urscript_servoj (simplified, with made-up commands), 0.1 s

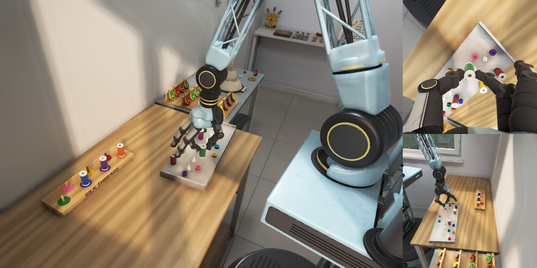R joints 15 26 14 137 -15 17 -40, 498 -10 117, 2 3 -100, 61 79 4, 20, tips 0 -23 175, 30 103 173, 0 20 177, -30 103 172. Torso joints 545. Camera 94 637 713, 44 -69 -58, -81 -58 6
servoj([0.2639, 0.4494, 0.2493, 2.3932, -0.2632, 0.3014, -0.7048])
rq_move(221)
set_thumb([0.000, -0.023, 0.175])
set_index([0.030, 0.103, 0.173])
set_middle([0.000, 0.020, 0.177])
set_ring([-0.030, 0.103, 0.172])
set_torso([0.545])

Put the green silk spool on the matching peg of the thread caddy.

servoj([0.1574, 0.4705, 0.2494, 2.3279, -0.2445, 0.3439, -0.6226])
rq_move(246)
set_thumb([0.000, -0.015, 0.173])
set_index([0.030, 0.097, 0.175])
set_middle([0.000, 0.008, 0.173])
set_ring([-0.030, 0.098, 0.176])
